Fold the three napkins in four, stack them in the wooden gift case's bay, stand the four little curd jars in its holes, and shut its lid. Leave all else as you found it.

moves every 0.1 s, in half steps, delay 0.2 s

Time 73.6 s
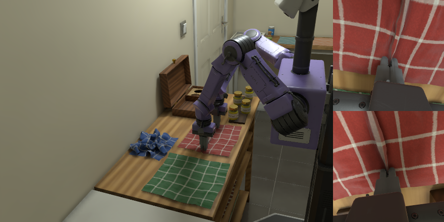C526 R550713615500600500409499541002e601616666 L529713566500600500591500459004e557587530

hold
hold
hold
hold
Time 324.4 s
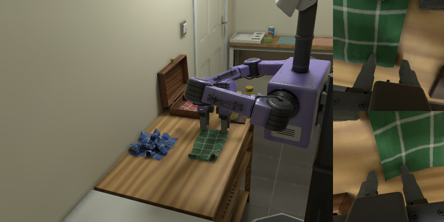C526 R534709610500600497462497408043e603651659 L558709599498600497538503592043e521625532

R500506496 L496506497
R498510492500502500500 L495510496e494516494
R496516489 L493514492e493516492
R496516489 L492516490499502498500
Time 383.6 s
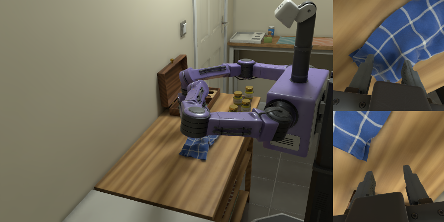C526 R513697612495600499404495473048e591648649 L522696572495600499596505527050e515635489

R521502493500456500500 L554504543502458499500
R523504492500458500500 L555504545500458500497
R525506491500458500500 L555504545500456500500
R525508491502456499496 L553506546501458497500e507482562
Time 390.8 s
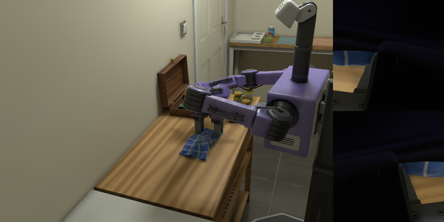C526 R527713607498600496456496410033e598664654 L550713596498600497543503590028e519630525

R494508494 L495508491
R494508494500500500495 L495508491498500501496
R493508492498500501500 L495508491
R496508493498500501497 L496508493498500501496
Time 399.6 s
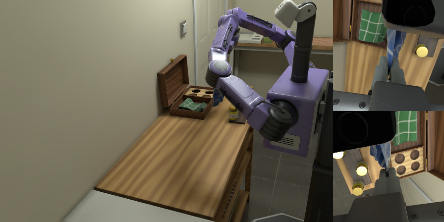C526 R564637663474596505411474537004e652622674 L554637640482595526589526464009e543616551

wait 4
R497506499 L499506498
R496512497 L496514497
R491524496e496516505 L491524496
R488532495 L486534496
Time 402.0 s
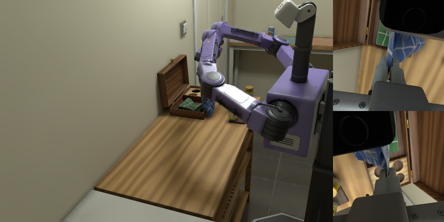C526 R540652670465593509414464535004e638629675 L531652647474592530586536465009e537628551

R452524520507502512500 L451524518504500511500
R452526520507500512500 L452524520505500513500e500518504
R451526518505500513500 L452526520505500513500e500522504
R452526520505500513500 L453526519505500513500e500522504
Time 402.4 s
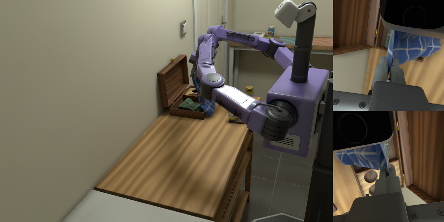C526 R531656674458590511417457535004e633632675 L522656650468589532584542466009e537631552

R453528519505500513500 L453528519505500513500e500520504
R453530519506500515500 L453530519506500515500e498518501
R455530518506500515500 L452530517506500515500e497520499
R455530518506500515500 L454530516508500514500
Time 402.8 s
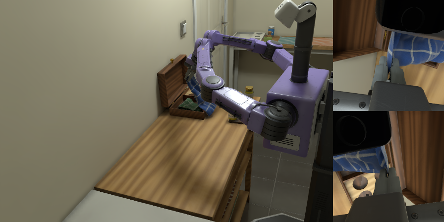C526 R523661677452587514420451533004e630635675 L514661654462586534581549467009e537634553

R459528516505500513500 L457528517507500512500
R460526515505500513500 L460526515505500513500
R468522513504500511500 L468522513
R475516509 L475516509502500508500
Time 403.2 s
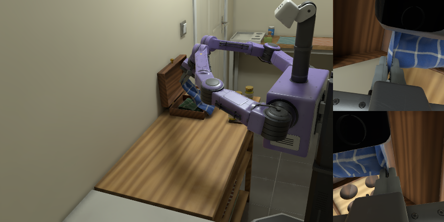C526 R516665680446583516423444532004e628638674 L507665657456581537577556469009e537636554

R485508506503502505500 L485510506503500505500
hold
hold
R500500500
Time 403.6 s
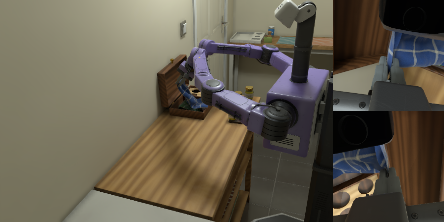C526 R513668681443580518426440531004e627639674 L503668658452579538574560470009e537638554

hold
hold
R497498502 L496496500
R492498502501498502500 L493492499
R487496501502498503500 L488488502501500502500
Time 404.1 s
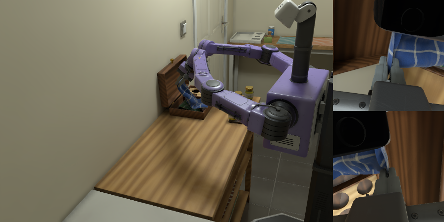C526 R512668681443580518426440531004e627639674 L503668658452579539574560470009e537638554

R485494502 L485488502502500503500
R483494503500500504500 L483486503
R481492503500500504500 L481486503500500504500
R484494504e486508496 L483486503
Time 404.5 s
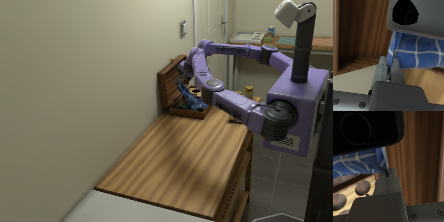C526 R511668682441579518427439530004e625639674 L501667659451578539573561470009e538637555

R486494503502500503500 L485488502500500504500
hold
L496494500501500502500
L497496499
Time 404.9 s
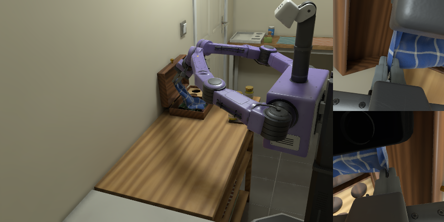C526 R508667682440578518428437530004e623640673 L499665659450577539572562470009e539636556

hold
hold
L500500500
hold
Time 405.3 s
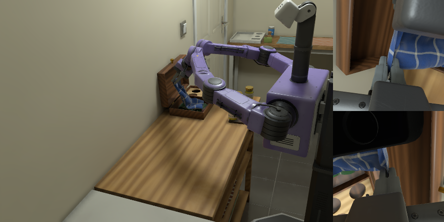C526 R508666682440577519428437529004e623640673 L498664659449577539572563470009e539636556

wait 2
R503504501 L502504499499500498500
R503508501499500498500 L504510500
R507514501497500495500 L507518501497500495500
R509520500498500492500 L510526501497500495500
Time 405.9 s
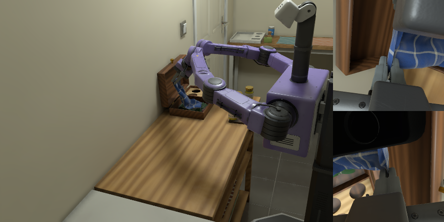C526 R508667682440578519428437529004e623640673 L498665659450577539572562470009e539636556

R512524500497500490500 L513532502496498493500
R513528499497500490500 L516536500495498491500
R518528499496500489500 L518536499494498490500e510520510
R521530497496498489500 L521536497493498488500
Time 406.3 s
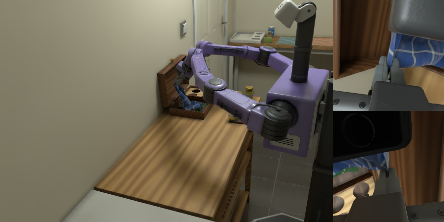C526 R509670682443580518426440530004e623640673 L500669659452579538574560470009e540637556

R523530496495498487500 L525536495495496487500
R525530495495496487500 L528534493495496487500
R527530492494496485500 L532532491494496485500
R529528491494496485500 L531528490494496485500
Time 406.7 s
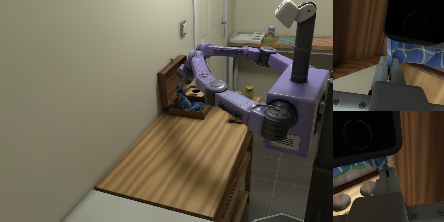C526 R512675682448584515422446531004e624641673 L503674659456583535578554469009e541640558

R528528489493496483500 L533528489493496483500
R529528491495494482500 L533528489493494483500
R529528491495494482500 L534528488493494483500
R529528491495494482500 L534528488493494483500
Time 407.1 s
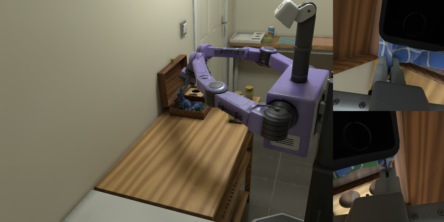C526 R517680681456589511416455531004e625641674 L509680657463588530584545469009e541642558

R528526489495494482500 L534528488495494482500
R528526489495494482500e500510500 L532528487495494482500
R528528489495494482500 L532528487495494482500
R528530489494494485500 L532528487495494482500
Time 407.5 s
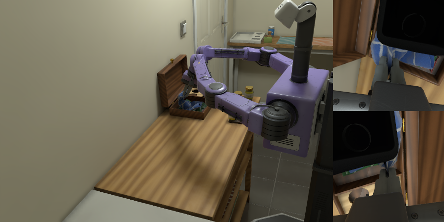C526 R522684679464593507411463529004e625642674 L514684656471592526589536471009e541643558

R527528492494496485500 L533528489496496484500
R526528490494496485500 L533528489494496485500e496520497
R526526490497496486500 L530526488495496487500
R524524489498496488500 L528524489496496489500
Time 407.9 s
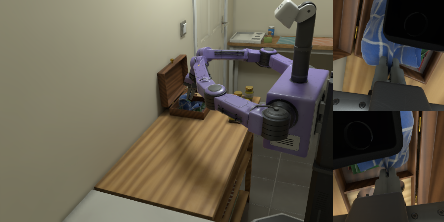C526 R526688678471596503408471528004e625643674 L518688654478595523592529472009e541644558

R521522493499496489500 L523520492497496490500
R516516496498496492500 L517516493498498492500
L511508496
R503504498 L505504497
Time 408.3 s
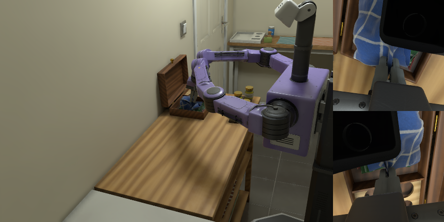C526 R529692676477597501406478526004e626643674 L523692652483596521594522474009e540648558

R502502499499500498500
hold
hold
hold
R505496497500500500540 L505498497500498500540
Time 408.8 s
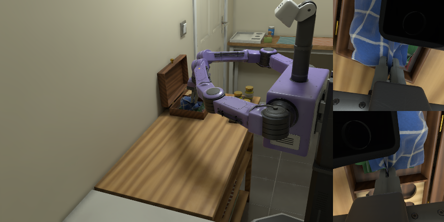C526 R530693676479598500406479525004e626643674 L524693652485597520594521474009e540648557

R510494494500500500540 L511496496500498500540
R515494494500500500540e516502505 L515494494500500500540
R517494493500500500527e512504505 L517492493
R513496495
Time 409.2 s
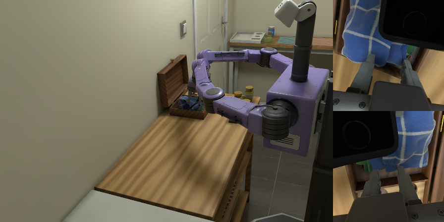C526 R531692675479598500406479525044e627643675 L525692652484597520595521475059e539648557

L507496496
hold
hold
hold
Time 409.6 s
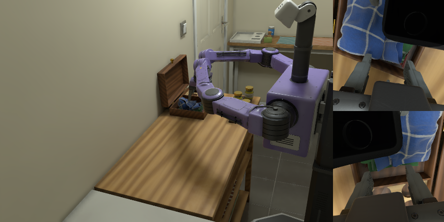C526 R533692675479598500406479525060e628643675 L526692651484597520594521474059e538648556

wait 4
L497494495503496496497
L492486490506492490493
L487478484509488484500
L481474478512484477496
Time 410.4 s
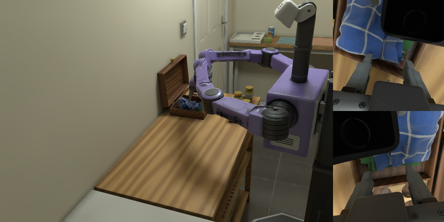C526 R533692675479598500406479525060e628643675 L526691650486597521595519476052e537648555

L478476476516480471500
L476480477517478465496
L475486480518476463500
L475490480518476463496e466528455
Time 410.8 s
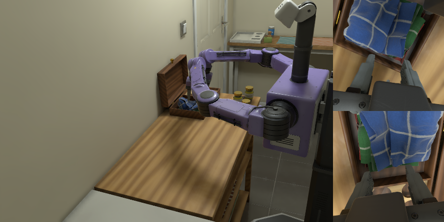C526 R533692675479598500406479525060e628644675 L523687647497596528599507486044e531648549

L474494482518474463500
L475498484518474463497
L473498485519474464500
L474498487521474463496
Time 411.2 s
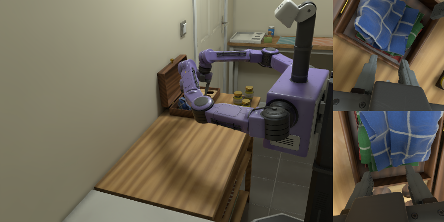C526 R533692675479598500406479525060e628644675 L519686644512592538599487500037e526652542

L474500487521476463500
L474502489520476462497
L476506493518476463500
L477506496518474463497e491540468
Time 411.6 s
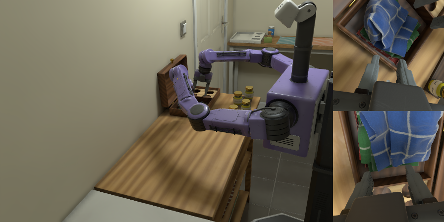C526 R533692675479598500406479525060e628644675 L516686642522585548595470509030e523656537

L479508500518474463500e497546470
L481512503519474464500
L485516510521474463500
L488522516519476464496
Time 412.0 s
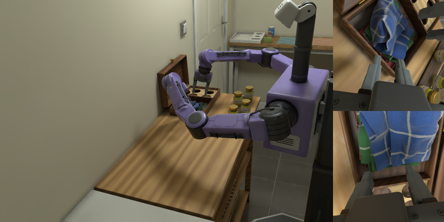C526 R533692675479598500406479525060e628644675 L512687642532572561583447519027e521664531

L490524519519476464500
L490522519517478468500
L494520517515482473500
L493514513512486480500
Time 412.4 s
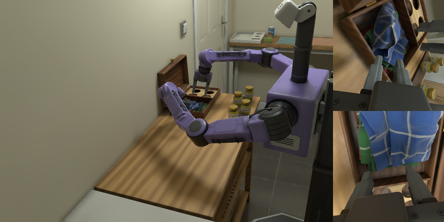C526 R533692675479598500406479525060e628644675 L510690644536561571570432522023e522669529

L498508508
hold
hold
L500502500
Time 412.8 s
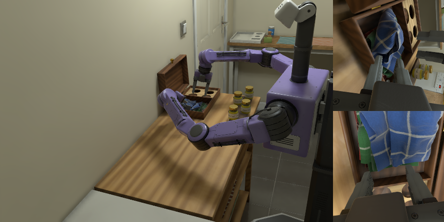C526 R533692675479598500406479525060e628644675 L509693647537552577560424523023e523673528

hold
hold
L500500500
L504500503500498504500
L507502505500498509497
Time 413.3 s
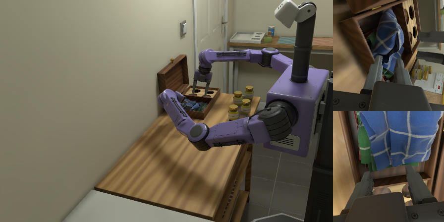C526 R533692675479598500406479525060e628644675 L509693647536552577560424523023e523673528

L508504507502496512500
L511504508503496514500e501510493
L511506508502494515500e501510490
L511506508502496515500
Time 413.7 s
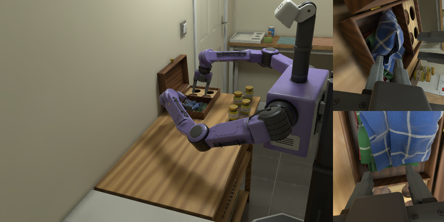C526 R533692675479598500406479525060e628644675 L510693647533553578563426523020e523674527

L510504506502496515500
L508504507502496515500
L509504509502496515500
L509504509502496515500
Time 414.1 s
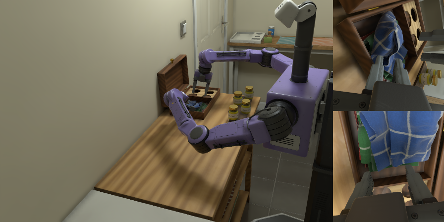C526 R533692675479598500406479525060e628643675 L512694649526555579569432524020e523675526

L509504509503496514500
L509506509502496512500
L508506510
L509508511501498506500
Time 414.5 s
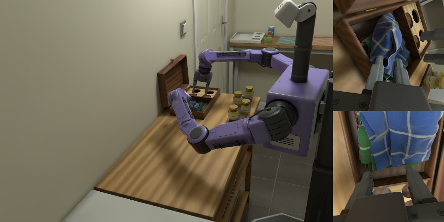C526 R533692675479598500406479525060e628643675 L513695650520556580574437525020e523675525

L507508512
L505508513
L502508512
L502508512
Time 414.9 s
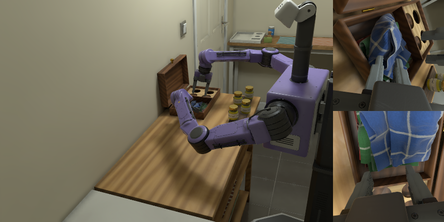C526 R533692675479598500406479525060e628643675 L514696652518556581575439526020e523675526

L501508511
L502508512
L502508512
L502510512
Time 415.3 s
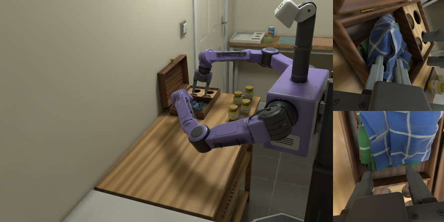C526 R533692675479598500406479525060e628643675 L515698654517556581575440526020e524675528

L502510512
L504508511e510508513
L503506510
hold
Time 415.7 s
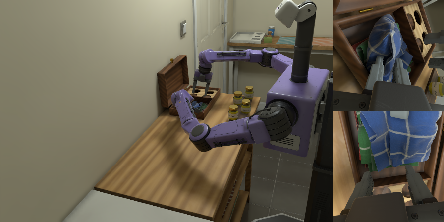C526 R533692675479598500406479525060e628643675 L515699656517556581575439526020e525675530

hold
hold
L500500500500500500490
L500500500500500500490
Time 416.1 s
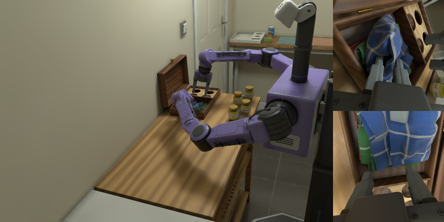C526 R533692675479598500406479525060e628643675 L515700657517556581575440526020e526676531

L500500500500500500490
L500500500501500502495
L500500500500500500495
hold
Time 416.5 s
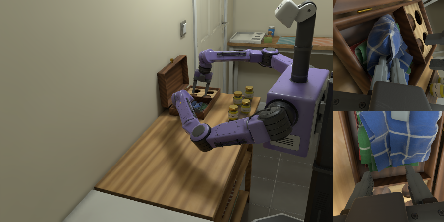C526 R533692675479598500406479525060e628643675 L515700657517556581576440526002e526676531

L500500500500500500500
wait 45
L503496498503500496500
L507490496506500490500
L511486496509500484500
L513482495512502480500
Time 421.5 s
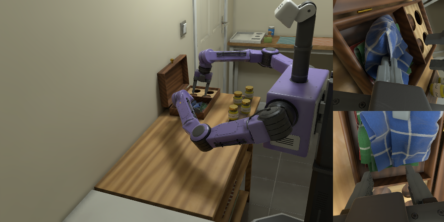C526 R533692675479598500406479525060e628643675 L515699657518555581575439525002e526676530

L515482494512502477500
L517482493511500475500
L521484493509500475500
L526486493507500476500
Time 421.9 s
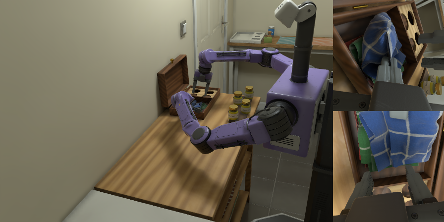C526 R533692675479598500406479525060e628643675 L517697656524548584568430521002e526679528

L527486492505500477500
L527492492503498476500e507520487
L526494490501498477500
L526494490501498477500
